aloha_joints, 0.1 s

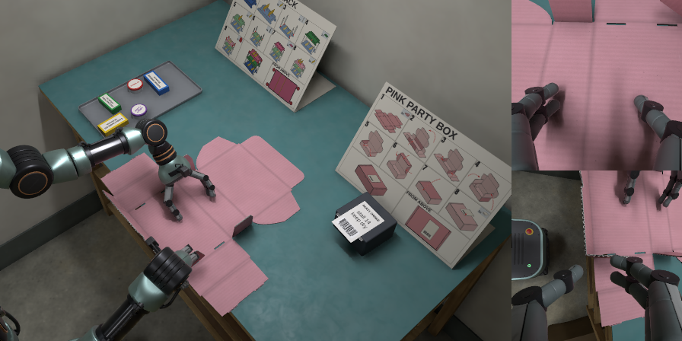R joints 0 0 120 26 -102 6, 446 -138 108, 25 43 -87, 96 0 28, 33, tips 0 -26 144, 12 24 146, -12 24 146. L joints 37 -6 47 32 -79 0, 615 36 22, 8 -59 -80, -100 -5 -6, 94, tips 0 56 146, 12 -55 147, -12 -55 147. Torso joints 756. Base. Camera 211 -714 1231, 40 48 -79, 77 -64 0
[0.651, -0.111, 0.819, 0.554, -1.371, 0.005, 0.75, 0.000, 0.056, 0.146, 0.012, -0.055, 0.147, -0.012, -0.055, 0.147, -0.007, 0.003, 2.086, 0.457, -1.774, 0.103, 0.26, 0.000, -0.026, 0.144, 0.012, 0.024, 0.146, -0.012, 0.024, 0.146, 0.756, 0.000, 0.000, 0.000]

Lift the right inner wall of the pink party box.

[0.645, -0.111, 0.794, 0.545, -1.341, -0.019, 0.74, 0.000, 0.056, 0.146, 0.012, -0.054, 0.146, -0.012, -0.055, 0.147, -0.112, 0.036, 2.160, 0.314, -1.594, 0.044, 0.35, 0.000, -0.031, 0.145, 0.012, 0.030, 0.146, -0.012, 0.031, 0.146, 0.755, 0.000, 0.000, 0.000]
